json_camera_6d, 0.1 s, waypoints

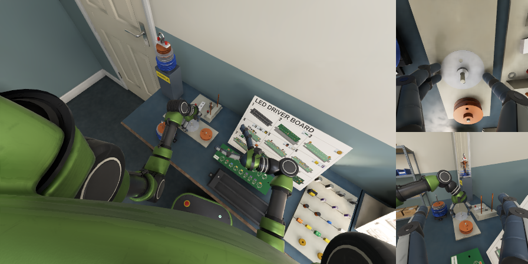R 140 26 693, -62 -69 36, 78 -55 29, 126, tips 0 -75 146, 12 74 147, -12 74 147. L -36 -45 952, 0 46 89, 77 -56 29, 77, tips 0 48 145, 12 -46 146, -12 -46 146. Camera 848, 0 -46 -89
{"right": {"position": [0.140, 0.026, 0.693], "rotation": [-0.001, -0.460, -0.888, 0.782, -0.554, 0.286], "gripper": 0.126, "thumb": [0.000, -0.075, 0.146], "index": [0.012, 0.074, 0.147], "middle": [-0.012, 0.074, 0.147]}, "left": {"position": [-0.036, -0.045, 0.952], "rotation": [-0.634, -0.686, 0.357, 0.774, -0.562, 0.292], "gripper": 0.077, "thumb": [0.000, 0.048, 0.145], "index": [0.012, -0.046, 0.146], "middle": [-0.012, -0.046, 0.146]}}

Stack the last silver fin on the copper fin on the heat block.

{"right": {"position": [0.139, 0.026, 0.693], "rotation": [0.002, -0.457, -0.889, 0.783, -0.553, 0.286], "gripper": 0.126, "thumb": [0.000, -0.075, 0.146], "index": [0.012, 0.074, 0.147], "middle": [-0.012, 0.074, 0.147]}, "left": {"position": [-0.036, -0.045, 0.954], "rotation": [-0.626, -0.691, 0.362, 0.780, -0.556, 0.288], "gripper": 0.077, "thumb": [0.000, 0.048, 0.145], "index": [0.012, -0.047, 0.146], "middle": [-0.012, -0.046, 0.147]}}
